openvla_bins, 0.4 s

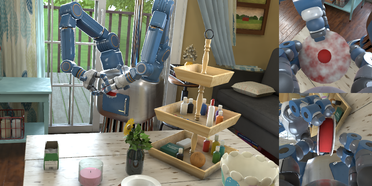R -194 -34 1708, 86 48 -19, -43 87 25, 42, tips 0 -33 116, 15 32 118, -15 32 118. L -147 -25 1695, -79 42 44, 47 -2 88, 78, tips 0 50 116, 15 -49 118, -15 -52 117. Camera 743, 8 -96 -27

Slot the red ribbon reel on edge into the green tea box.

129 128 128 128 128 128 56 128 133 128 128 123 128 128 123 128 128 128 128 128 128 128 141 128 128 128 128 128 128 128 128 128
